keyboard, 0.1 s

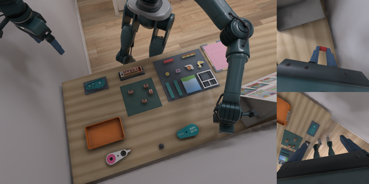R -365 428 369, 0 100 0, -87 0 50, 110. L 362 674 99, 37 93 -6, -17 0 -99, 23. Base. Camera 1532, -4 93 36, 100 4 0

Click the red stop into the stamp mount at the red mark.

L> a15 r7 w13 e6 x9
